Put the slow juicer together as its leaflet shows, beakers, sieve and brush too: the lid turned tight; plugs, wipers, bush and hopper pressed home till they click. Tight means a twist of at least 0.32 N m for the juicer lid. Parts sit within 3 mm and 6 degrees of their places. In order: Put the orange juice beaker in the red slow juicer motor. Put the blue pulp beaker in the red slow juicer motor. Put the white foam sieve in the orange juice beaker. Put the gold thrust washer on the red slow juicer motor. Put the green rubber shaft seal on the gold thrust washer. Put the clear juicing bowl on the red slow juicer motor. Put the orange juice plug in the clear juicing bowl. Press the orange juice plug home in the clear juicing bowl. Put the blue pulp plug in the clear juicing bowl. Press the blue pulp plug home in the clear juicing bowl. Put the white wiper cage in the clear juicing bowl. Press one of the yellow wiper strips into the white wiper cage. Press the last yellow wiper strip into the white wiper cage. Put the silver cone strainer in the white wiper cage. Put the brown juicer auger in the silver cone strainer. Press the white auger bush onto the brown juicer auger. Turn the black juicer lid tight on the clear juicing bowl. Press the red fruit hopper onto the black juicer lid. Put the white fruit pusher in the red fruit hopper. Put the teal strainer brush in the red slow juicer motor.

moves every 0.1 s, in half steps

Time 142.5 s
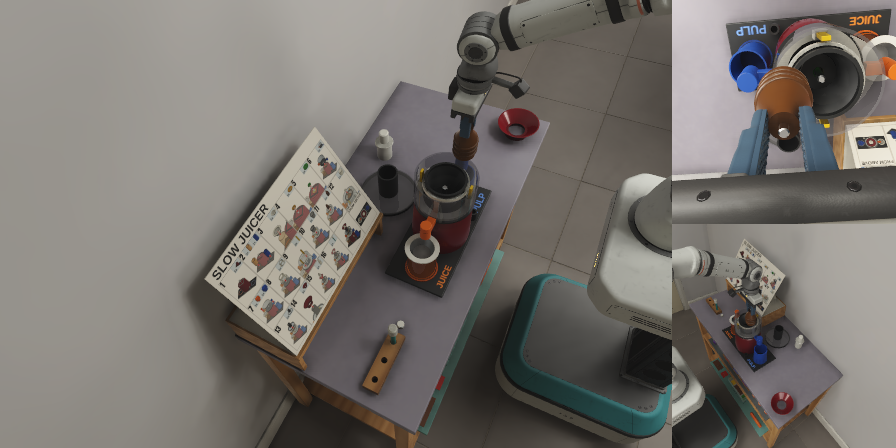C557 R551708430501600500452501412023e629610397

R442518447
R465530470
R486528488
hold
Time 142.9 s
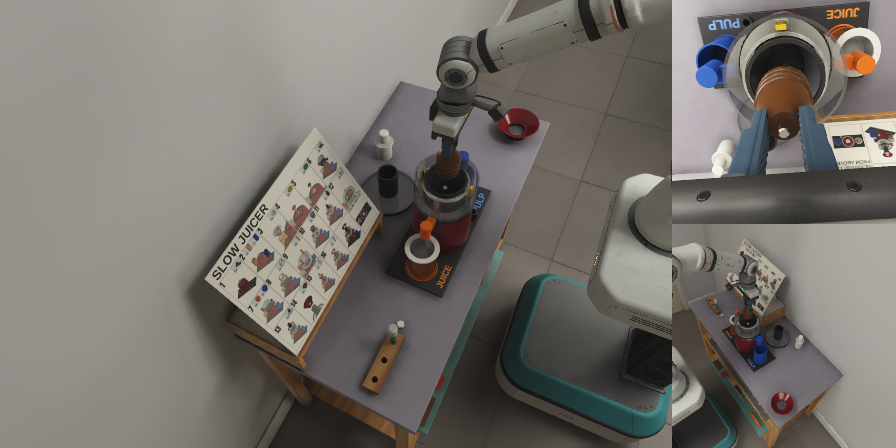C557 R541712421501600500452500412023e622613397

R498502499
hold
hold
hold
R502518501
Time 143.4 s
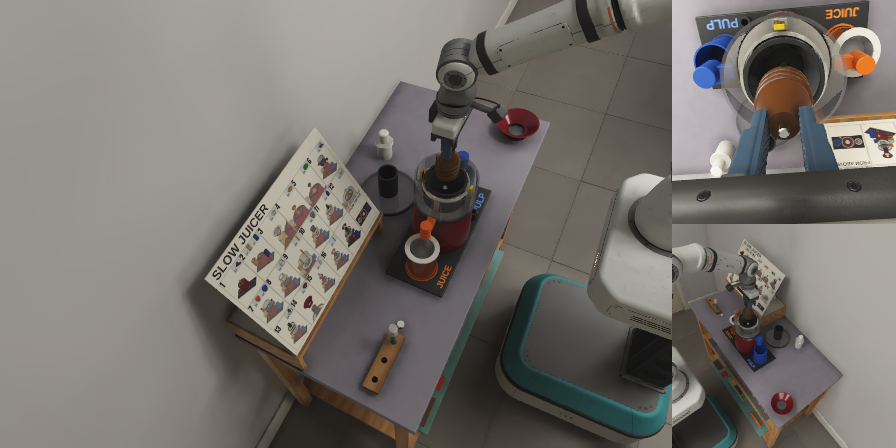C557 R541713421501600500452500412023e621613397

R502538501500502500500
R500554500
R500554500
R501544498
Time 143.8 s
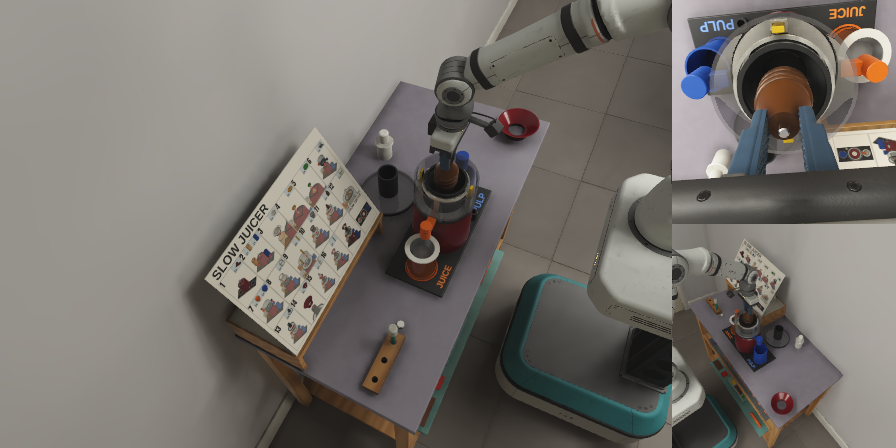C557 R541724421501600500451500413023e617615398

R503530499
R500520500
R500516500
hold
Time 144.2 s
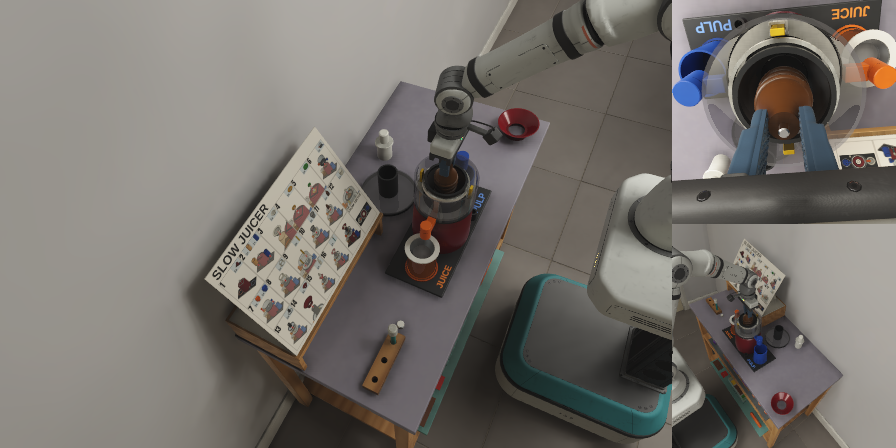C557 R541728421501600500451500413023e615616399

hold
R500498500
hold
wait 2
R500510500
